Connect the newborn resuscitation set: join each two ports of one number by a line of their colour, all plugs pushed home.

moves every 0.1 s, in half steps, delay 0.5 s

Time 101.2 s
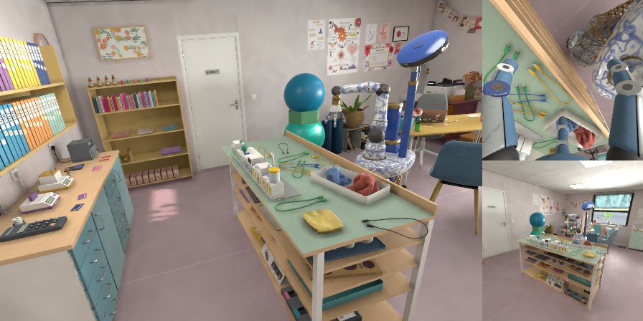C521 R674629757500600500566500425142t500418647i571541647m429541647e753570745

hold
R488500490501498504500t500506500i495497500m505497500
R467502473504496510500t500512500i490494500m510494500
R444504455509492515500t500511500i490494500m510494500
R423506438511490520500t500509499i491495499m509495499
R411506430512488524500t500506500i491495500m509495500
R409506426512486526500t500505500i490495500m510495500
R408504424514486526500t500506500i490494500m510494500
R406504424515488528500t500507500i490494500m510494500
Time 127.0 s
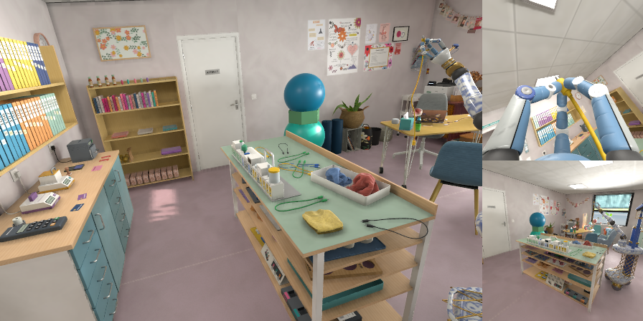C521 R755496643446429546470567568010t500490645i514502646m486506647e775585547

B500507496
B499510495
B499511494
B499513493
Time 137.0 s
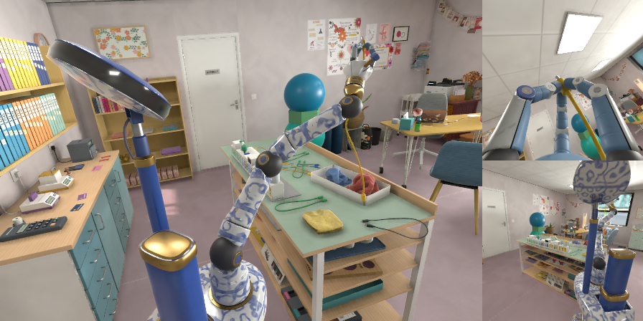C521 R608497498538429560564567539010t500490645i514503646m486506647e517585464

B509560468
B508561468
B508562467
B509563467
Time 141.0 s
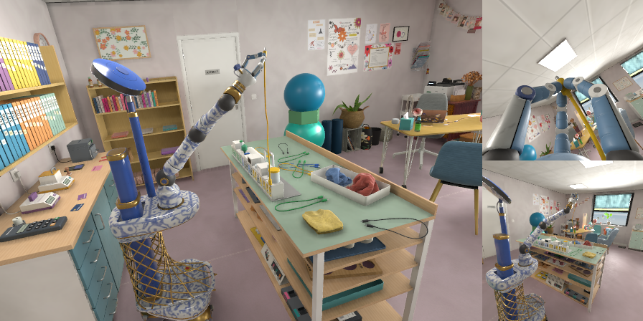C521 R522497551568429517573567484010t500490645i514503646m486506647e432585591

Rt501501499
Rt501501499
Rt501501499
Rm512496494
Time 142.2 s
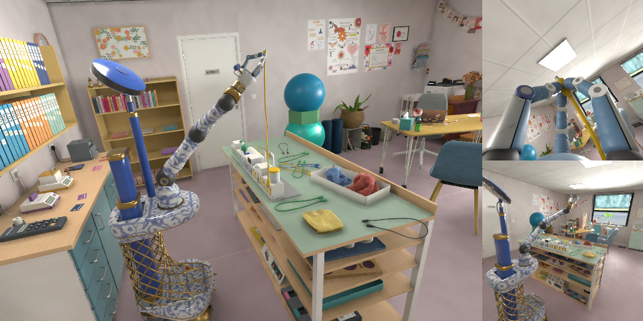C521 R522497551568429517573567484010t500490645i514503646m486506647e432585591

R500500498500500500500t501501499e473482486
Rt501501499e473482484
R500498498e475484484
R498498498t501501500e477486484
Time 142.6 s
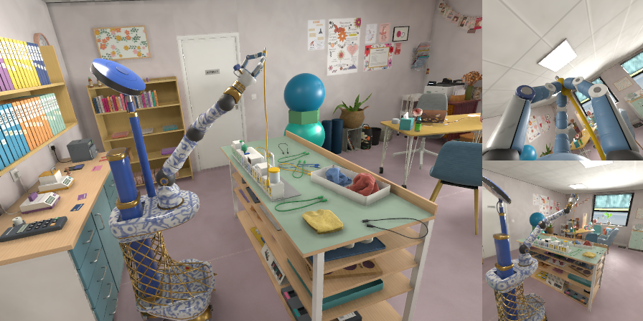C521 R522497551568429517573566484010t500490645i514503646m486506647e430583590

R496500503t501501500e480490491
R495498507t501501500i490499496
R492498515
R488500524
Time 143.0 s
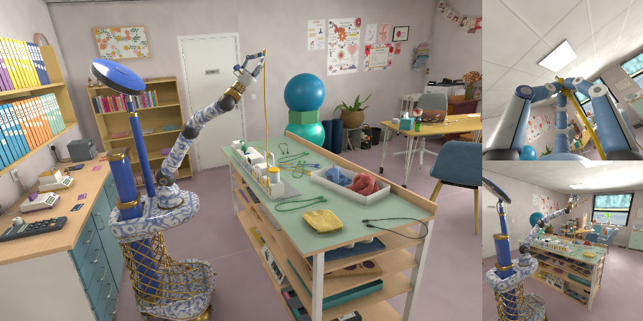C521 R522497551568429517573566484010t500490644i514503646m486506647e424579587

R483498531t501501499
R480498536t501501499
R478506538508496501500
R476518538523488502500t501501500
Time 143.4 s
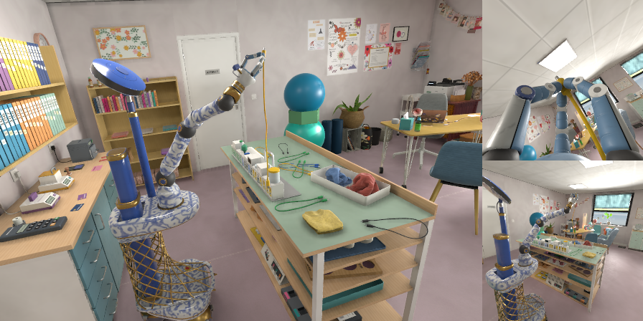C521 R521496552568429517573566484010t500490645i514502646m486506647e420577585

R472532541537478504500t501501500
R471544543549470504500t501501500
R469550548556466505500t501501499
R468552554556466505500t501501499i490500496
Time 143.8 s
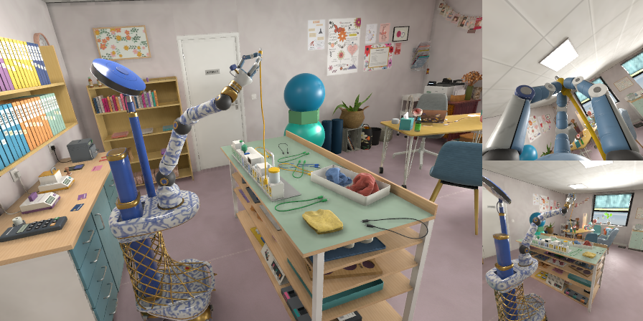C521 R518497560568429517573567485010t500490644i514502646m486506647e414573591

R464554565554464507500t501501499
R463554573554460507500t501501500
R464554577554456507500t501501500m511495494
R466556579550454508500t501501500
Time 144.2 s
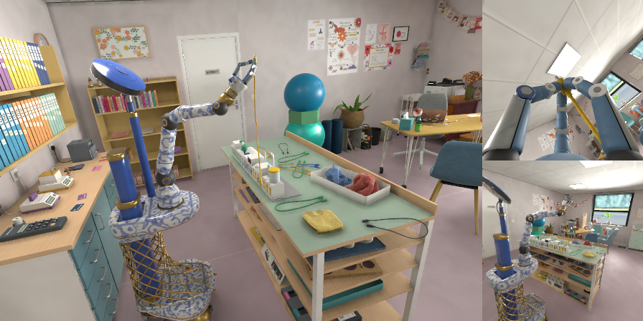C521 R512504568568427509572568513010t500490645i514502646m487506647e397566595

R469556580548454510500t501501500
R471556582548452510500t501501500m511495495
R472560586546452511500t501502499i489501496
R472566586543452513500t501502499
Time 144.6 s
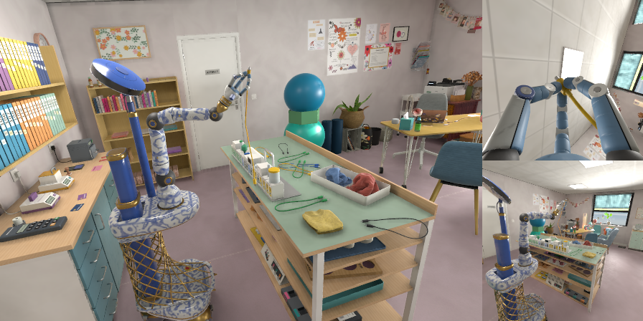C521 R503517585571429496556553564010t500490644i515502646m487506647e380564589

R474574585537452516500t501501499
R478584585530452519500t501501499
R483590582522454523500t501501499
R485594580516456526500t501501499
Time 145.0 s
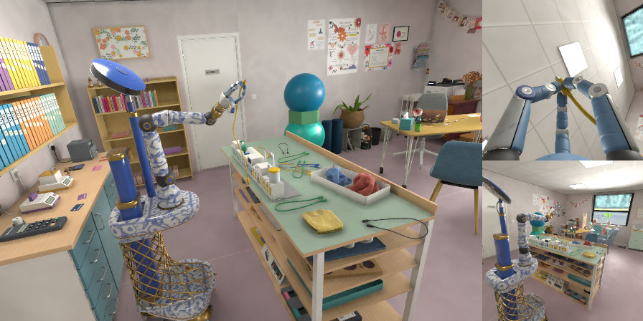C521 R497529601576435496529529591010t500490645i515502646m487506646e371564584

R486598575508456525500t501501500
R489604571502456522500t501501500
R490606562491460520500t501501500i488501496
R491606556481466517500t501502499
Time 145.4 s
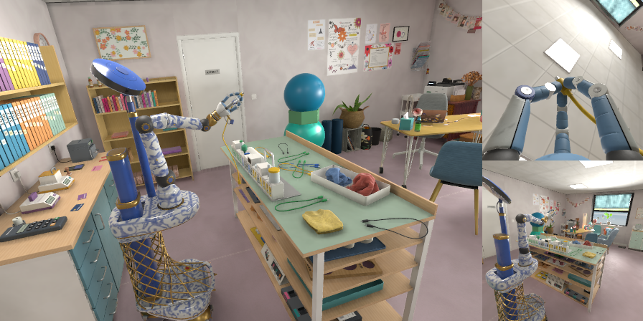C521 R490548623584446510488500599010t500490644i515502646m487506647e368565580

R492606548468474513500t501502499
R493606542457480507500t501501500
R493602532448488505500t501501500m510494495
R496596523443498501500t501501500
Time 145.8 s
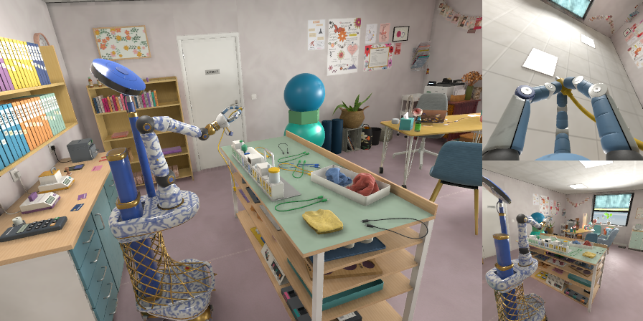C521 R487571639585460535458490590010t500490645i515502646m487506647e369565579

R501592516443502499500t501501499
R506594511443502499500t501501499
R508598509443502499500t501501499
R506602509443502501500t501501500
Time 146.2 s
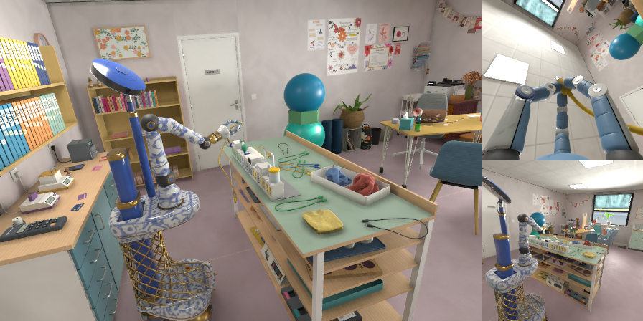C521 R485595650579479558443508582010t500490645i515502647m487506647e374564584

R506606511444500503500t501501500
R508610513446498503500t501501500
R511612514446496503500t501501499
R511610514448492505500t501501499
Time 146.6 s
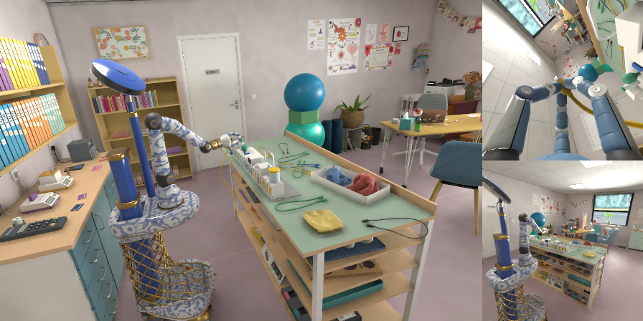C521 R485617653579504561443542571010t500490644i515502647m487506647e377564589

R508610513452490504500t501501499e547520575
R508610513456490503500t501501500e545528588
R507608515462490502500t501501500m511495494
R508606509468492503500t501501500
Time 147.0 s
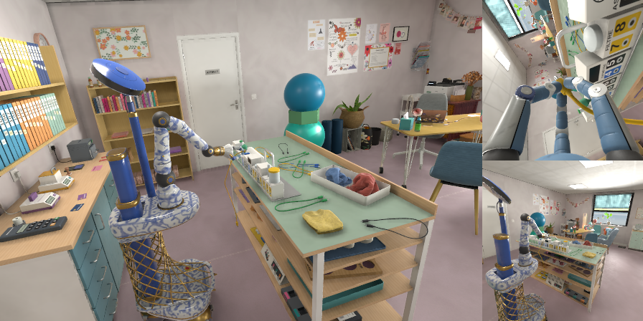C521 R487642656579529554442567547010t500490645i515502647m487506647e385564598

R505590507478494502500t501501500
R503568506486496502500t501501500
R502540502492498501500t501501500
R502514500496498501500t501501499
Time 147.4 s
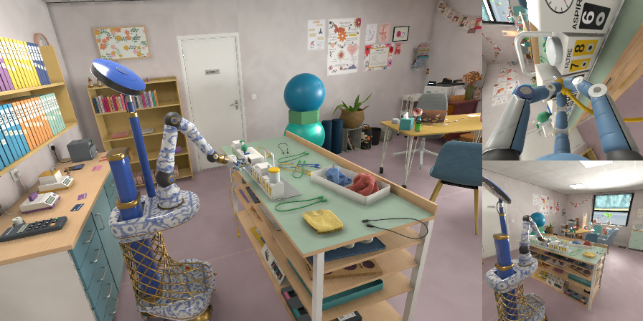C521 R489667658574549546438577517010t500490644i514502647m486506647e395569614

Rt501501499
Ri488500495
Rt501501500
Rt501501500
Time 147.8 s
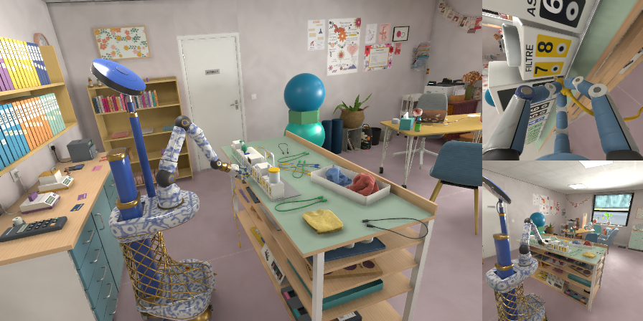C521 R490685660571557541437577503010t500490645i514503647m486506647e405578630

Rt501501500
Rt501501500
Rt501501500
Rt501501500
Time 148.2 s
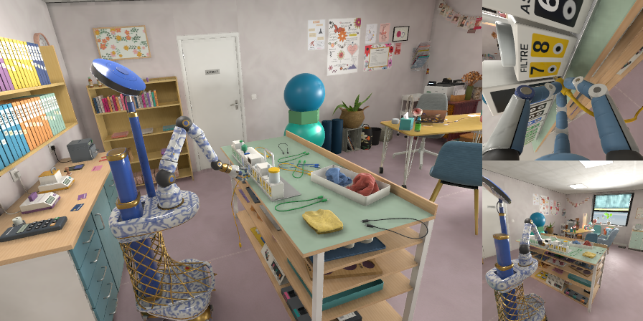C521 R490686660571557541437577502010t500490644i514503647m486506647e406579631

Rm512496494
hold
hold
hold
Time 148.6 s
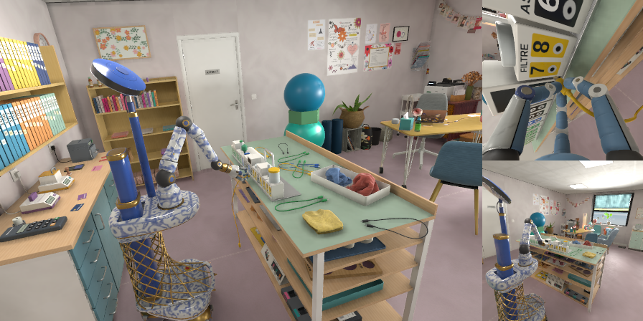C521 R490686660571557541436577502010t500490645i514503647m486506647e406579631

Rt501500500
Rt501500500
Rt501500500
Rt501501500m511495495
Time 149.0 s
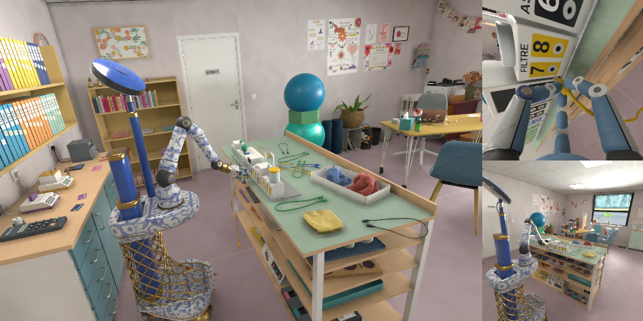C521 R490686660571557541436577502010t500490645i514503647m487506647e406579631

Rt501501500
R506498501499502508500t501500500
R518496501495504519500t501500499m512495494
R522494500495502519500t501500500
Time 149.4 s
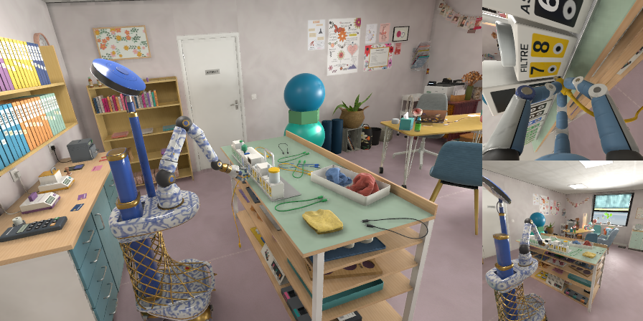C521 R490686660571557541436577502010t500490645i514503647m487506647e406579631

R518496501t501500500
R513496504498500502500t501500500
R511498504t501500500
R511498504491500497500t501500500
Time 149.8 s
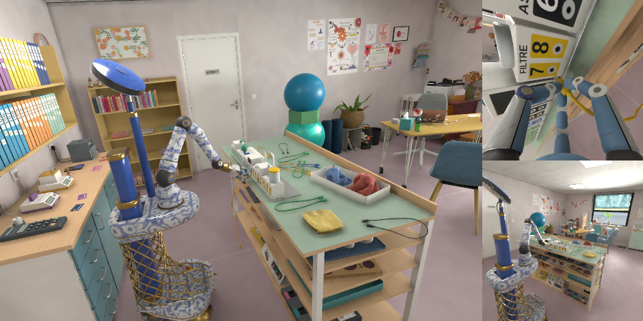C521 R491686660568561540433574502010t500490645i514503647m486506647e406578630

R509500505476500492500t501500500
R506498509469500485500t501500500
R506498511468502481500t501500500
R507498507475502484500t501500500i488499495
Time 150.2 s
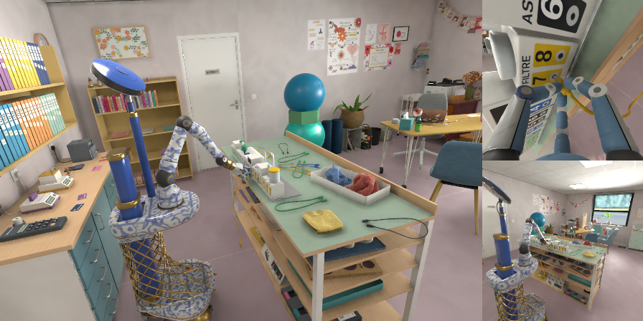C521 R495685660565566538428570501010t500490644i514503647m486506647e408577627

R505498505t501500500
Rt501500500
Rt501500500
Rt501500500
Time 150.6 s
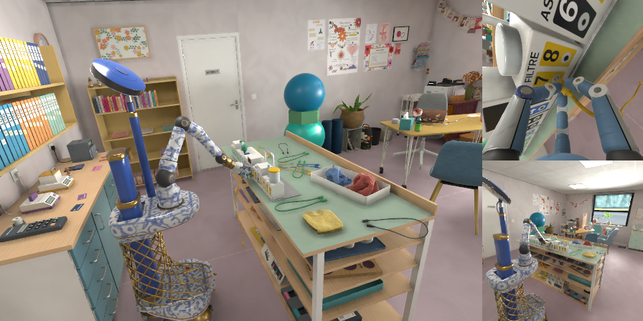C521 R496686661569567527434574488010t500490644i514503647m487507647e403579634

Rt501500500i488498495
Rt501500500
Rt501500500
Rt501500500
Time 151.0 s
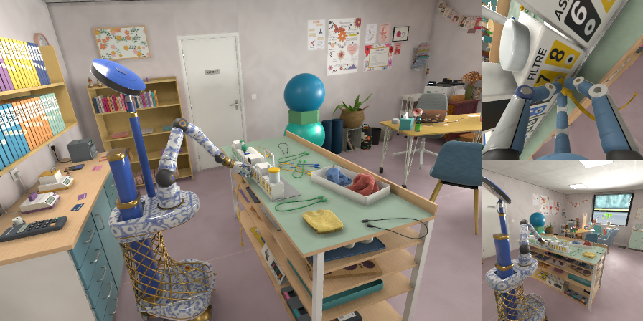C521 R496686661573565521437576482010t500490644i514503646m486507647e397583643

Rt501500500
Rt501500500
Rt501500500
R504498499500500498500i492499497m508497496
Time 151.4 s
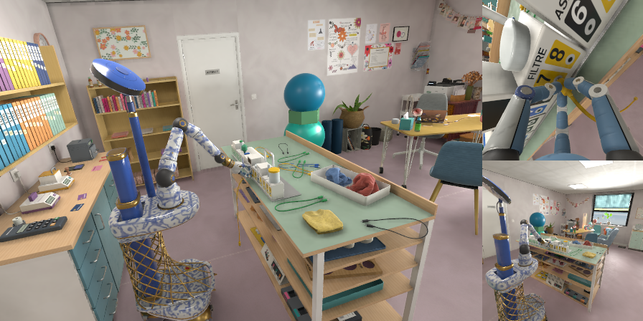C521 R496686661573565521437576482010t500490644i514503646m486507647e397583643

R502498500501500496500i498500499m502499499
R500500500503500493500t500499500i501500500m499500500
R500502498503500491500t500498500i501501500m499500500
R500502498502498489500t500497500i501501500m499501500
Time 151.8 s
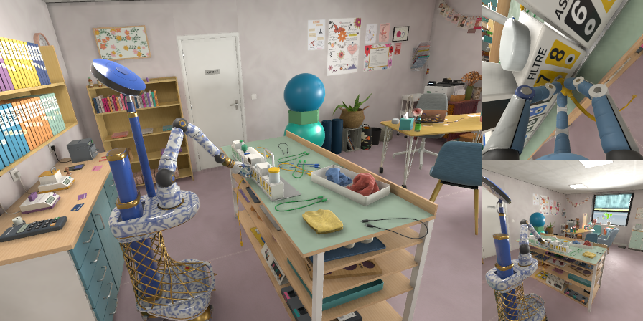C521 R496686661573565521437576482010t500490644i514503646m486507647e397583643

R498504498504498487500t500497500i503502500m498502500
R498508498506500487500t500492501i506504500m494504500
R497512496504500485500t500492502i505505500
R497510496504498485500t500501502i494501500m506498499
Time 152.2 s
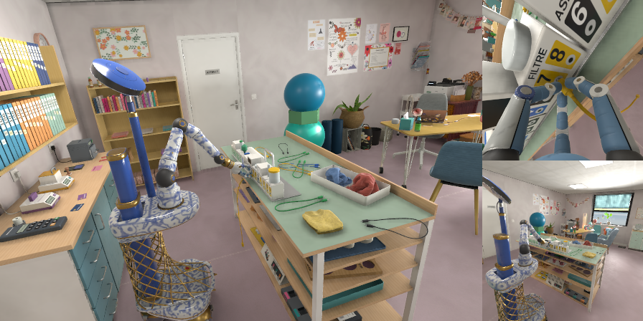C521 R497686661575563522440578483012t500490644i515504647m485507647e396584644

R498506498504498487500t500502501i494500500m506498499
R500504498502500489500t500504501i494499500m506497500
R500502498t500505500m501500500
Ri499501500
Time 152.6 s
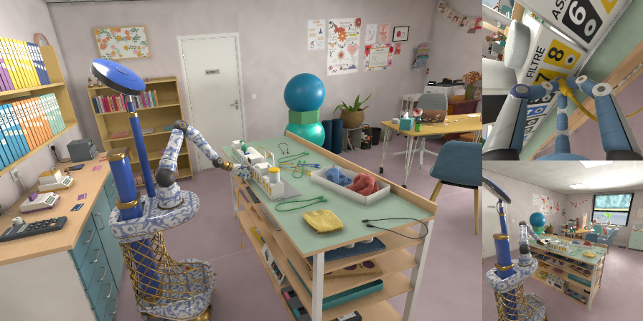C521 R496687661580555524447584485022t500483645i519507647m482510647e395588649

Rt500506497i490495495m510494495
R500500500500500502500t500515491i478488486m524486485
R502498502497500509500t500524484i468482475m533481474
R504494501496500513500t500521487i471485479m530484478
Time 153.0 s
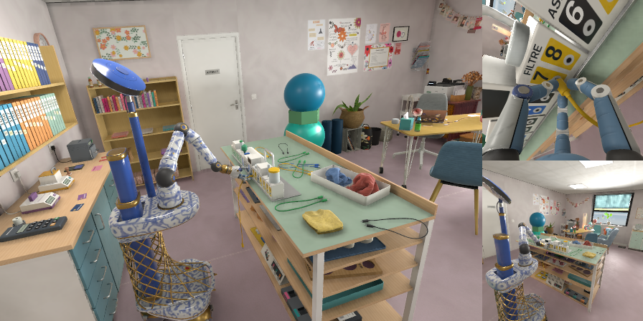C521 R496688660584547525455588486017t500485647i515508647m485508647e394594655

R502496500498500511500t500516491i476488484m525487483
R502498500t500516491i475488483m526486482
Rt500515491i476489484m526487483
Rt500517490i473487482m528485481
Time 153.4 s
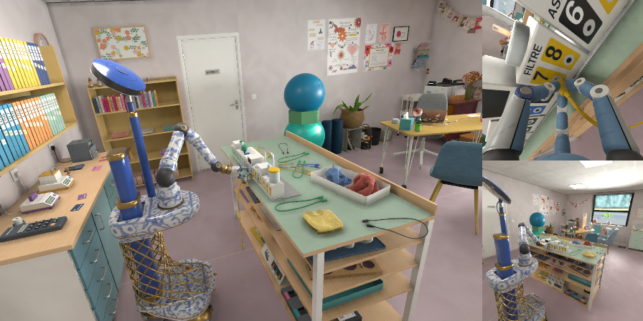C521 R496688660584548525454588486012t500488646i513506646m486507647e394594655

Ri473487481m529485480
Rt500516490i474488482m527486481
Rt500519489i471487479m530484478
Rt500520487i470486477m531484476
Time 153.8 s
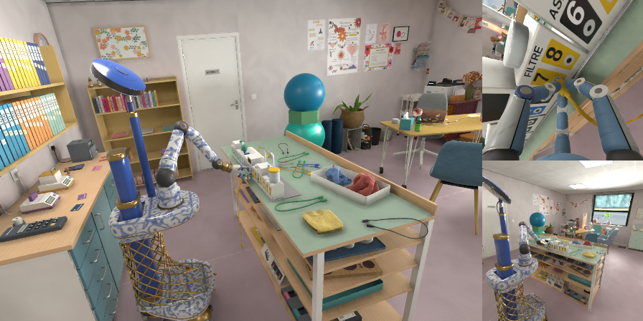C521 R496687660581553525449585485011t500489645i513506646m486507646e395590652

Rt500522486i467484474m534482473
Rt500519488i470486478m531484477
Rt500514492i475490484m526487483
R502500500498500500500
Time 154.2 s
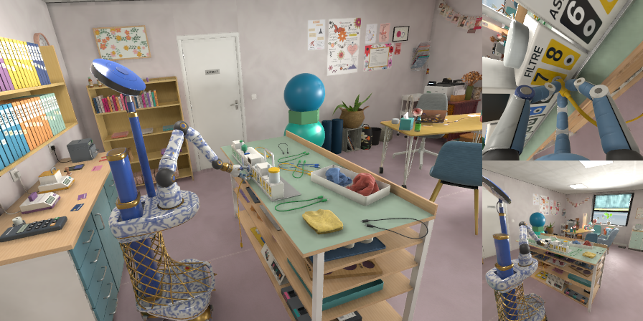C521 R496687660581553525449585485011t500489645i513506646m486507646e395590651

R505500503477500498500t500516491i474489482m528486481
R507498507452500494500t500518489i471487479m531485478e435550561
R508496511448500490500t500520487i468485475m533483474e423572574
R512496510460500490500t500521487i467484474m534482473e443568558
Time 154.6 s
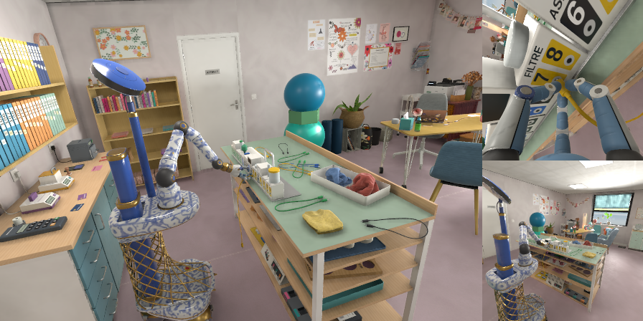C521 R496687660581553525449585485011t500489645i513506646m486507646e395590651

R513498504500502502500m535482472
R512500500545506517500m534482474
R513500496569506525500
R515500495573506526500
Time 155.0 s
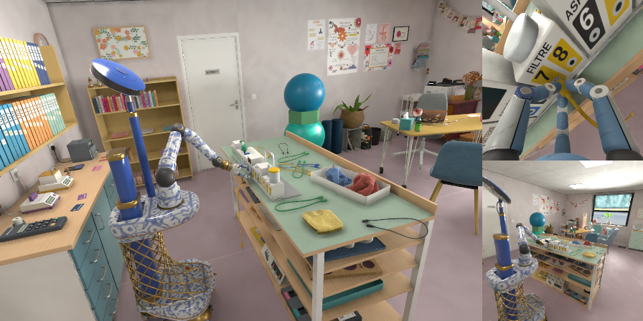C521 R497687660582556516450581470011t500489645i512507646m486508646e388594657

R514498498564504522500
R510498498550502518500
R509498503507500503500t500519488i466485473m534482473
R507500507461496482500
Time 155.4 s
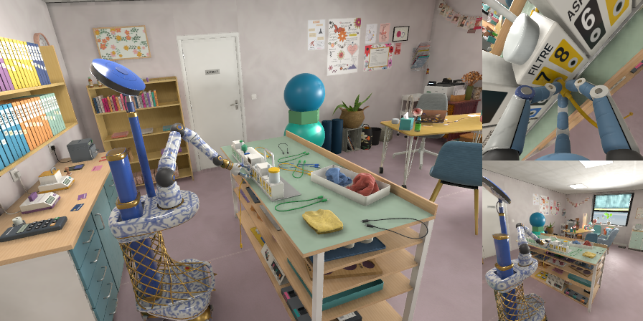C521 R497687661579559517446580476011t500490644i512507646m486509646e388595658

R506504509435494472500
R506506509428496469500
R508504511441498473500
R510502509457500483500t500521486i470481475m534482474
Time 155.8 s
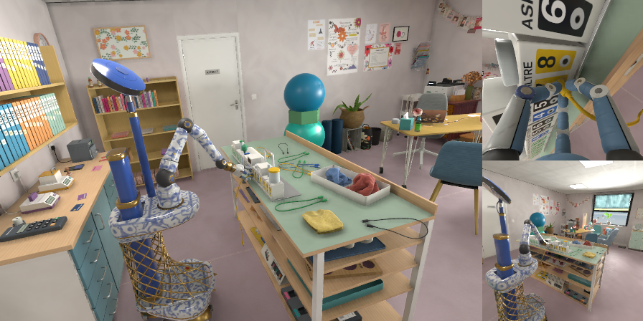C521 R498686661572558538435575510011t500491644i512507646m486509646e406583638

R511502504496502499500e489522518
R512502500536502512500e552456457
R514500498545502515500
R512498500533500513500i468484475m532481474
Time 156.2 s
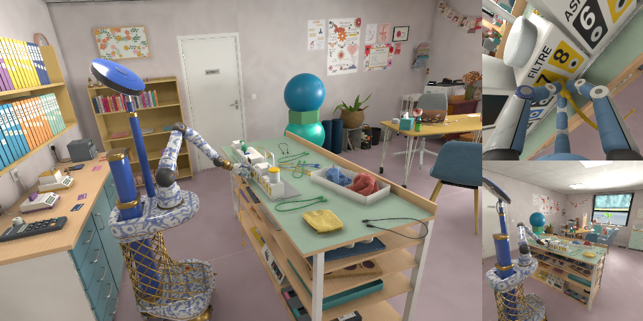C521 R498687661582555515450581470011t500490644i511508646m485507646e391593655

R511498502517500507500
R511500502
hold
Ri468485475m532479474
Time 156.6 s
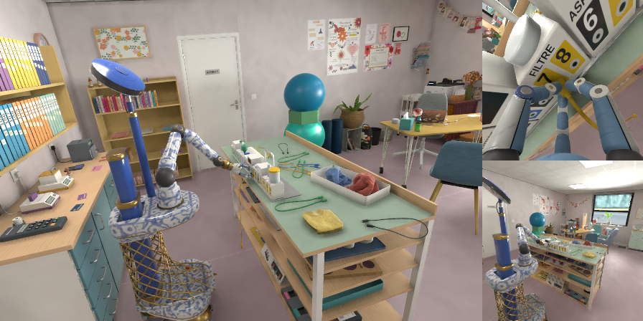C521 R498687661581556517448582475010t500491644i513506646m486509646e388596659

hold
hold
hold
hold
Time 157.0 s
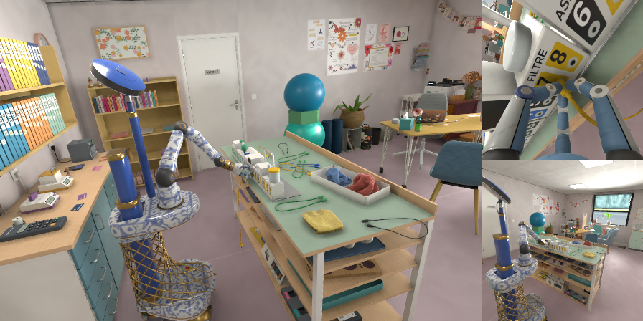C521 R498687661579558522445582484010t500491644i513506646m487509646e394590652

Ri467486475m531478474
hold
hold
hold
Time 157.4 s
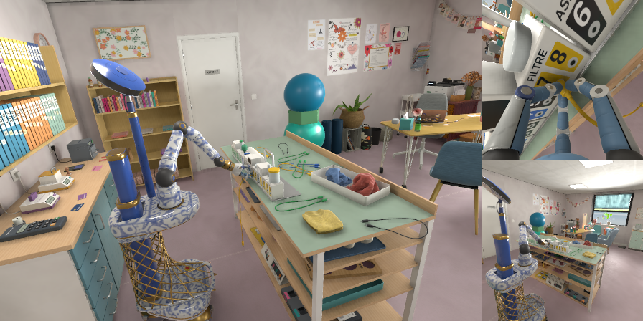C521 R498687661579558522445582484010t500491644i513506645m486509646e394590652

hold
hold
hold
hold
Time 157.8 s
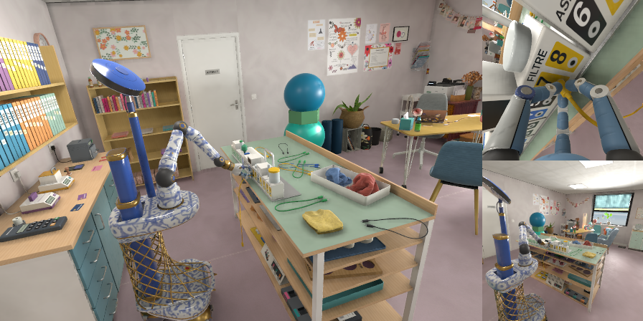C521 R498687661579558522445582484010t500491644i512507646m486508646e394590652

Ri466487475m531477473
hold
hold
R504500501t501518489i470486478m529480477
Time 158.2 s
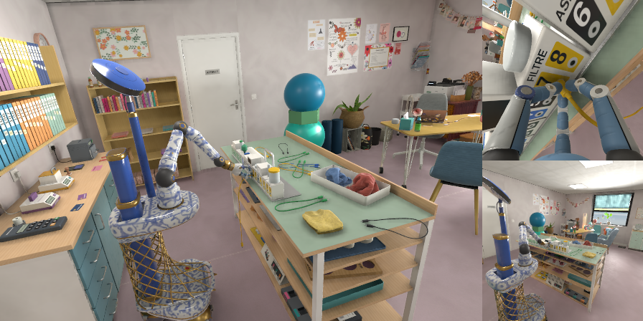C521 R498687661579558523445582484010t500491644i512507646m486508646e394590652

R498500500t500509496i485494492m514489492
R498500500t500500499i499500500m501500500
R498500500t500500499i500501500m499501500
R496498499t500499499i500501500
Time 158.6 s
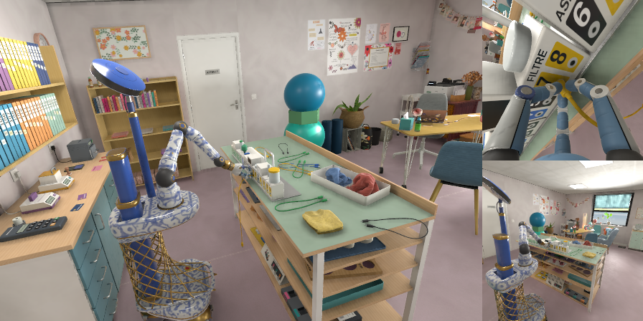C521 R498687661579558523445582484010t500491644i512507646m486508646e395590652

R491496497t500499499i501501499m499501499
R485490494t500497500i502502499m498502499
R477486494t500497501m498501499
R474484492t500490502i506505500m494503500
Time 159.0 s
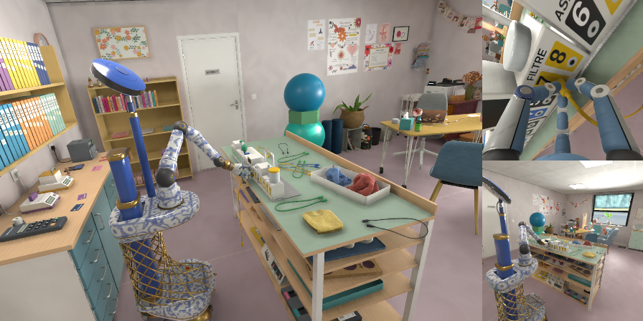C521 R498687661579557523445582484013t500489645i513507646m485508647e394590652

R476484492t500485502i510506501m491505500
R479482493
R481486493t500493501
R487492496t500497500
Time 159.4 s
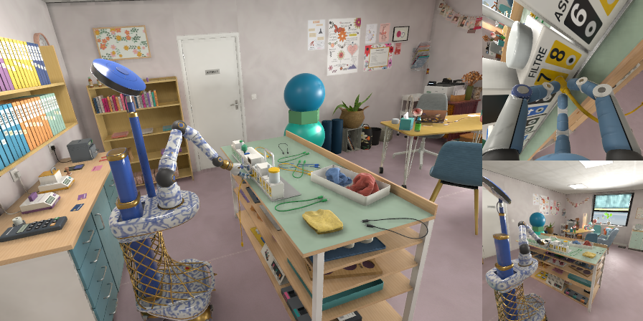C521 R496686661579557523445582484017t500487644i515508646m483510646e392589651

Ri501501500
Rt500499500
hold
B499500500
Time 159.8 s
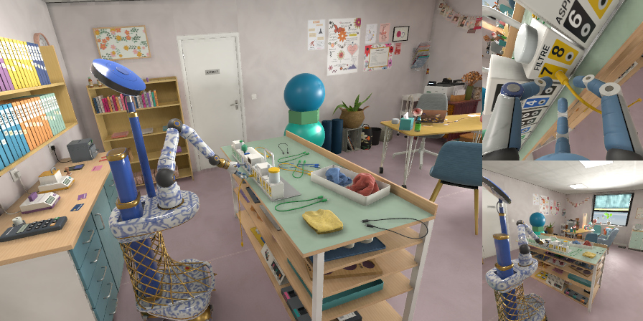C521 R490682659579557523445582484041t500472646i525514647m475514646e387585648

B490500500
B475499500
B462498500
R496496499 B457498500
B463499500
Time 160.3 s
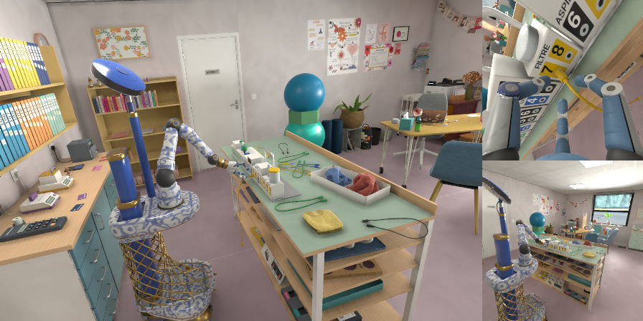C521 R489681659579557523445582484044t500470646i526515647m474515646e386584647

B477500500
hold
hold
hold
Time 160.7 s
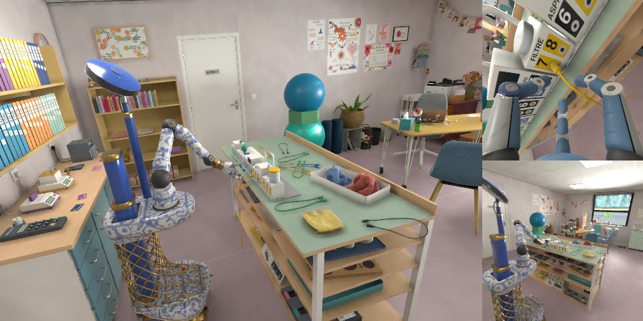C521 R483681656579557523445582484044t500470646i526515647m474515646e376584644

hold
hold
hold
R485496492502502502500
